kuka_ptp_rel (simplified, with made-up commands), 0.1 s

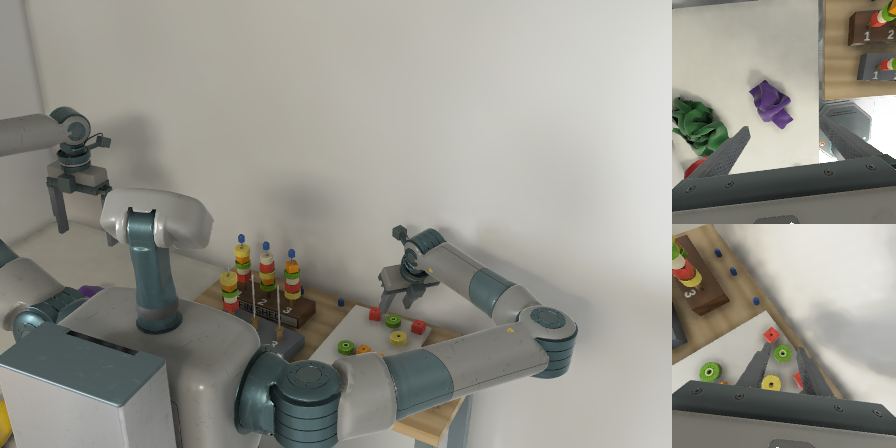R joints 87 47 -88 106 -101 62 -161, 686 -166 71, 37 35 -86, 68 -73 0, 48. L joints -8 116 16 112 117 -86 27, 446 494 230, 0 0 -100, 0 -100 0, 128. Torso joints 609. Base. Camera -693 -616 1090, 80 35 -49, 40 -91 1

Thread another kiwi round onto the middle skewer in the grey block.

; hold
